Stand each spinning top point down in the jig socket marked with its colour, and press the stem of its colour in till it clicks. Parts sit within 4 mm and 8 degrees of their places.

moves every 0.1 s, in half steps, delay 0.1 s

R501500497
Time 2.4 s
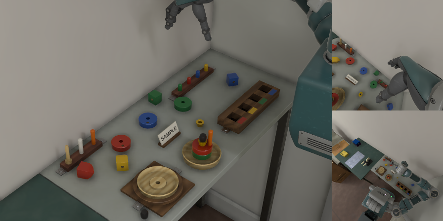C539 R516689565500600500414500550096t515488623i521606624m504606625r487607622l472604602e582668617

Rm500498500
Ri498500500m500481499r500489501l500498501
Ri496500500m500456485r500458494l502476507
Ri495500500m502444462r502436467l506446496
Rm502457456r503448447l507438468
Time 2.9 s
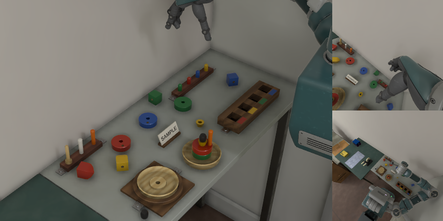C539 R516689565500600500414500550077t515488623i517605624m505554601r488551604l476565606e582668618

Ri498500500m502481468r502476454l504461454
Rm501495486r501496475l502487462
Rm500499493r500500493l500501483
Rm500500495
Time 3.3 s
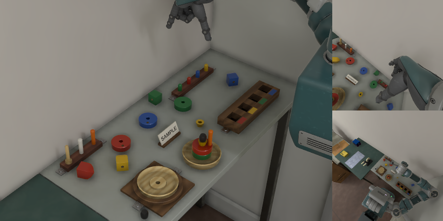C539 R516689565500600500414500550072t515488623i516605624m506543577r490540568l478539561e582668618

Rr500500498 B499503502
Rl501500499 B496511508
R500498494 B491522516
B486534524
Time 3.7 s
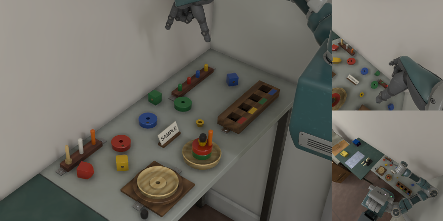C539 R514689556500600500412500548072t515488623i516605624m506544574r490540566l479539560e579668612

B482544530
B478553536
B475558541
B473562544
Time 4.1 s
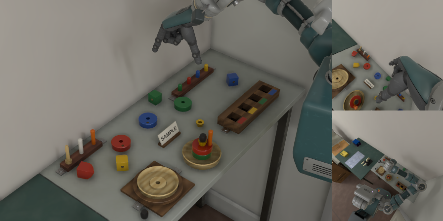C539 R505689521500600500408500538072t515488623i516605624m506544574r490540566l479539560e565667587

B473563545
B473563544
B474560543
B476556540
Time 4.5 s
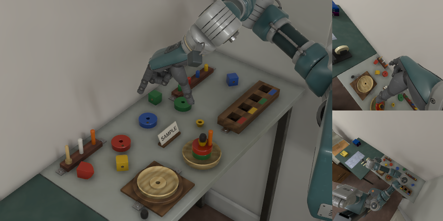C539 R501689480500600500404500526072t515488623i516605624m506544574r490540566l479539560e552668552

B479550535
B482542529
B487532523
B492521516
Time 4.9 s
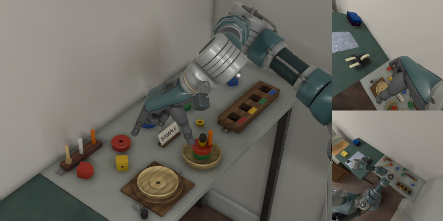C539 R501689453500600500402500518072t515488623i516605624m506544574r490540566l479539560e545668527

B496509507
hold
hold
hold
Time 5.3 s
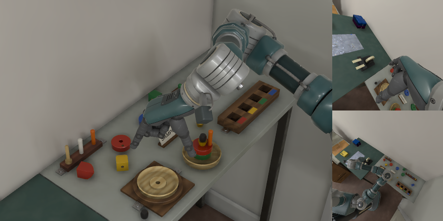C539 R501689452500600500402500518072t515488623i516605624m506544574r490540566l479539560e545668524

hold
hold
R503498497
R502490499e501492504
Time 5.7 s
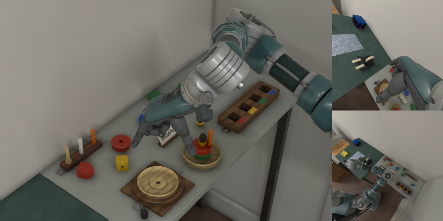C539 R501689452500600500402500518072t515488623i516605624m506544574r490540566l479539560e544668524

R502476499e501480504
R501462497e501466502
R503452497e503458501
R503444497e502452499
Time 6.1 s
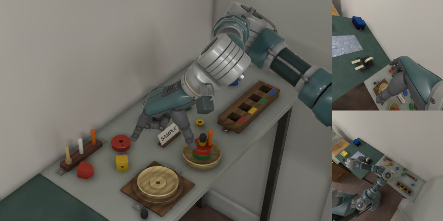C539 R501682452500600500402500518072t515488623i516605624m506544574r490540566l479539560e545661524

R501450497e500456500
R501452497e501456502
R501456497e501458502
R503456497e501458502
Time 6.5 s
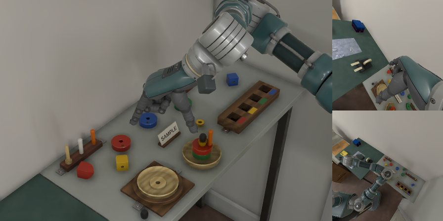C539 R501670452500600500402500518072t515488623i516605624m506544574r490540566l479539560e545651524

R503458497e501458502
R503454497e501456502
R501452497e501456502
R501454497e501456502
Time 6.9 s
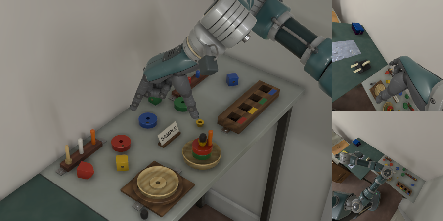C539 R501662452500600500402500518072t515488623i516605624m506544574r490540566l479539560e544642524

R501454497e501456502
R503454497e501456504
R503460497e501458504
R503472497e501468504
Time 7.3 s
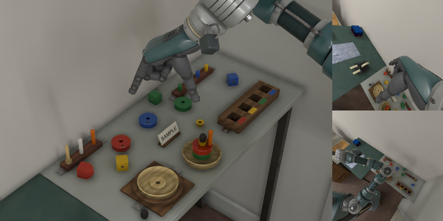C539 R501652452500600500402500518072t515488623i516605624m506544574r490540566l479539560e544632524

Re501486504
R501496497
hold
hold
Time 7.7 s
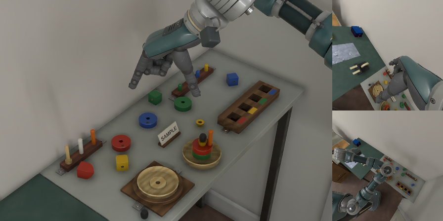C539 R501652452500600500402500518072t515488623i516605624m506544574r490540566l479539560e544630524

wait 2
R502500495
R503504490495500498500
R502508482488500496500
R503514473480500493500e500516506
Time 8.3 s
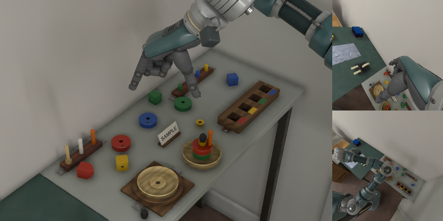C539 R501653450502600494402502518072t515488623i516605624m506544574r490540566l479539560e544632524

R503518464475500490500e501516508
R504522455467500487500e501522508
R508522448459500484500e501528508
R511522440452504480500e498538507
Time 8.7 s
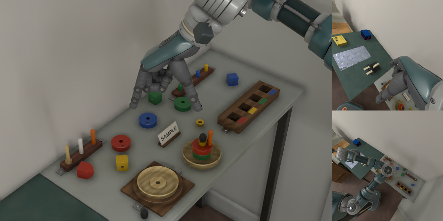C539 R502657441510596474402515516072t515488623i516605624m506544574r490540566l479539560e544636525

R513516433445506474500e499540509
R513510428439508470500e502542510
R512500427432512464500e504544511
R513490428428516457500e504554511
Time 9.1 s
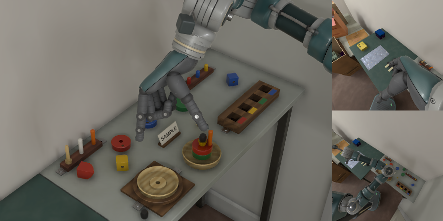C539 R505658426526573436409541510072t515488623i516605624m506544574r490540566l479539560e544644527

R506478433424520452500e507558512
R497466443419526445500e511560513
R486454454416530438500e514562514
R471446470414532432500e514562509
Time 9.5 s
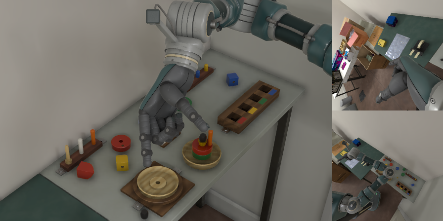C539 R503648412527506404436576487072t515488623i516605624m506544574r490540566l479539560e545655529

R454446492412534427500e520564512
R435448514412536422500e524566512
R420460537411538419500e524566508
R405476560409540415500e526564505
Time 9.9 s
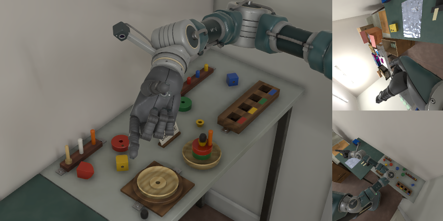C539 R487635417487442419474580447072t515488623i516605624m506544574r490540566l479539560e549667530

R395500583409542413500
R389528603410544412500
R392558619411546414500
R400586631412548416500
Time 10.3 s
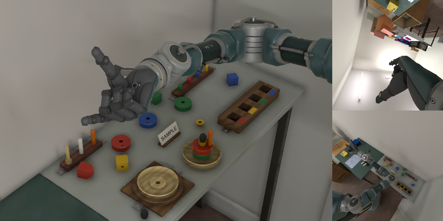C539 R465640438435432468492549413072t515488623i516605624m506544574r490540566l479539560e555679532

R416614637413550420500
R435638638416552425500e541554501
R458658636421556428500
R484668631425558433500
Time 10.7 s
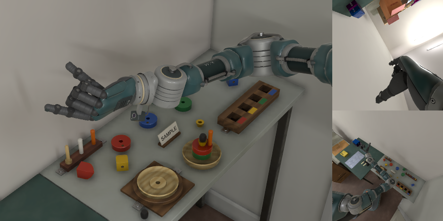C539 R449669470407477528471501404072t515488623i516605624m506544574r490540566l479539560e563689533

R508670621431558439500e539538502
R530668611440558444500e537530503
R544652599446558450500e533524502
R554634584453556456500e530522499
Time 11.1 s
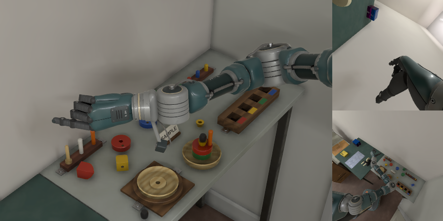C539 R455709497432539562428481433072t515488623i516605624m506544574r490540566l479539560e571696533

R561618571461552461500e525520499
R565604558467548465500e523516500
R566588548473544468500
R563572536477538473500
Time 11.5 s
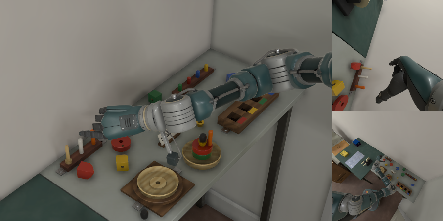C539 R470731510467567567407489464072t515488623i516605624m506544574r490540566l479539560e577699533

R558562527482532477500
R548548520486526482500
R537534513491520487500
R526522507494514490500
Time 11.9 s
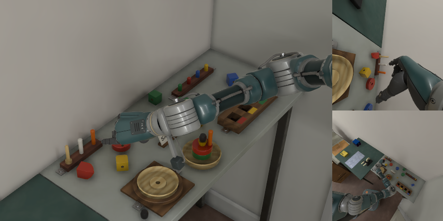C539 R479741514487576564402498481072t515488623i516605624m506544574r490540566l479539560e580701533

R516510502498508494500
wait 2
R501498497500500500500
hold
R502508499t500504501i500497501
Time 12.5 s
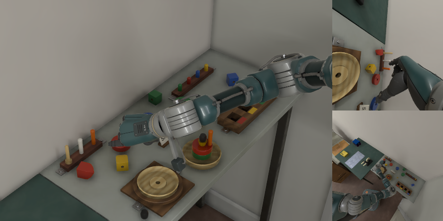C539 R481742514490577563401500484072t515488623i516605624m506544574r490540566l479539560e580702532

R501536497t500509501i499491501
R493558498t500511501i500489501
R469554497500504500500t500513500i500488500
R451534500500508500500t500512500i500487500e457514467
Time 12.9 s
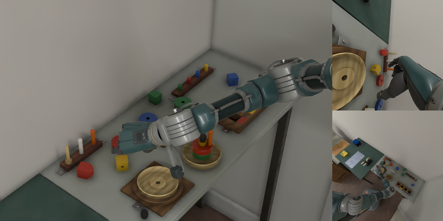C539 R478751514490577563401500485054t515499624i515593625m506544574r490540566l479539560e579706529

R460516496t500513500i500487500
R482504498t500504500i500497500
R497500499t500514500i500488500m500500498r500501498l500500498
Rt500503500i500496500m501500500r500501500l500500499
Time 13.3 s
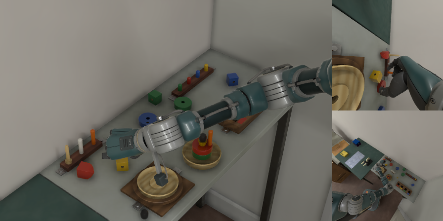C539 R473754514492577564401500487033t515514624i515580625m506544573r490540565l479539559e574706526

Rt500504500i500495500m500500501
Rt500506499i500493499m500500501
Rt500498500i500501500l500500501
Rt500499500i500502500
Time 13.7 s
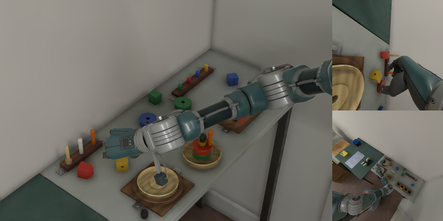C539 R472754514492577564401500487028t515516624i515576625m506544574r490541566l479539559e574706526

Rt500498500
hold
R504498499
R504496499
hold
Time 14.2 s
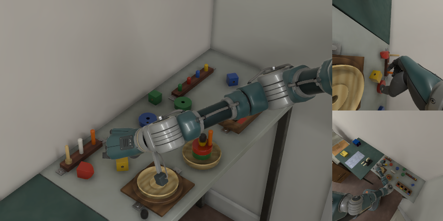C539 R473754514492577563401500487030t515516624i515578625m506544574r490541566l478539560e574706526

hold
hold
R502520499500502500500t500502500i500497500
R502542499t500507500i500494500m500500499r500500499l500500499
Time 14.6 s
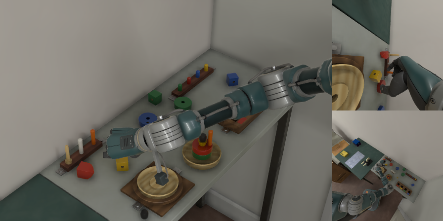C539 R473756514493577563401500488029t515517624i515577625m506544574r490541566l478539560e574707525

R503548497t500502500i500498500m500499500r500499500l501500500
R501538497t500507499i500494499m500500499r500500499l500500499
R501524497t500498500i500501500m500500501r500500501l501500500
R503512497
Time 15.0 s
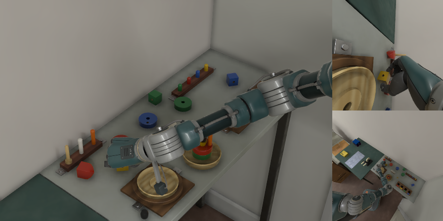C539 R473763514493577563401500488023t515521624i515574625m506543574r490540566l479539559e574710523

R501502497
hold
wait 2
Rt500504500i500496500
hold
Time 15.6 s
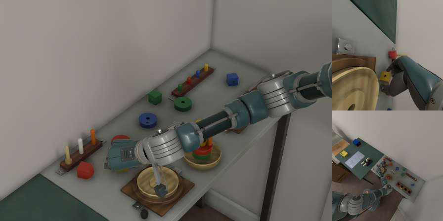C539 R473764514493577563401500488024t515520624i515574625m506543575r490540567l479539559e574710522

Rt500504500i500496500
Rt500503500i500496500
Rt500503500i500496500
Rt500503500i500496500
Rt500503500i500496500
Rt499500500i500499500
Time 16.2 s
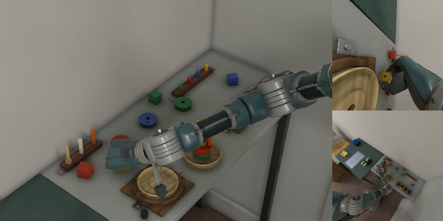C539 R473764514493577563401500488017t516524624i515569626m506543575r490540567l479539559e574710522

Rt500504499i500495499m500500499r500500499
Rt500509498i501491498m500500497r500500497l500500497
Rt501511497i501490497
Rt501510498m500500497r500500497
